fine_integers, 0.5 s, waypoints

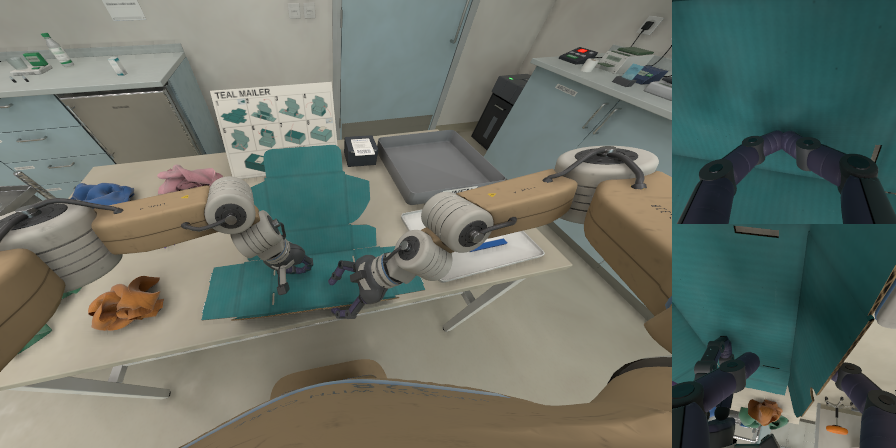R 299 -47 66, 17 57 -80, -98 5 -17, 46, tips 0 -29 146, 0 34 147. L 399 30 17, 17 -23 -96, 3 97 -23, 0, tips 0 4 143, 0 -5 146. Base. Head -10 50. Camera 97 -14 561, 63 -11 -77, -17 -99 0
29909,-4679,6625,-18087,17955,4008,4645,0,-2862,14635,0,3444,14742,39908,2981,1703,103,29459,-3436,0,0,445,14272,0,-532,14571,0,0,0,-1729,8744

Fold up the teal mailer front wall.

36171,-4960,5878,-18132,18546,4789,2647,0,-2869,14634,0,1977,14484,39672,3105,1158,187,29488,-3333,30,0,-990,13535,0,2461,12709,-2,8,3,-1725,8744
